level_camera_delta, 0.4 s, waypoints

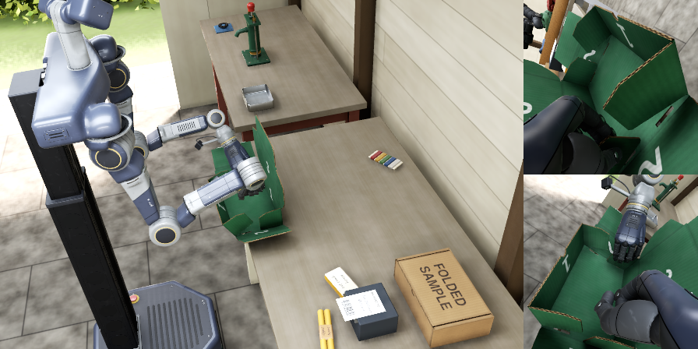R -134 1172 1337, 0 100 1, -12 -1 99, 0, tips 36 69 102, 21 41 66, 5 39 68, -10 36 63, -22 38 57. L -155 1271 1585, 41 91 9, -20 -1 98, 0, tips 15 -42 123, 19 -54 125, 5 -52 124, -12 -50 121, -28 -51 110. Base. Camera 1314, -5 62 78, 100 8 0

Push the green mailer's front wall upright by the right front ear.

R488531488499506507500t499497500i500501497m500501495r500501496l500500498 L501505502500499501501t506472486i500521489m500507496r501505497l500500500 B500500500
